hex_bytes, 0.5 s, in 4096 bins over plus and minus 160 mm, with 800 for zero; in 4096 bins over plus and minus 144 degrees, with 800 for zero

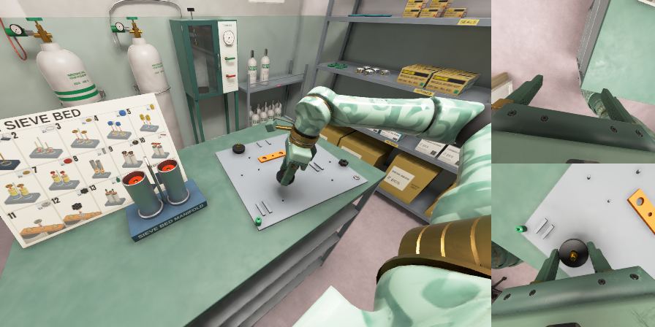R 117 367 385, -20 98 3, 13 0 99, 53. L -514 227 -52, 0 100 0, 83 0 56, 110. Base. Head -34 40. Camera 459, 0 65 76, 100 0 0

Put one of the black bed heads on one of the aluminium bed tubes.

D1A54775E7FE8028019C0800800800800800800000800800800800800
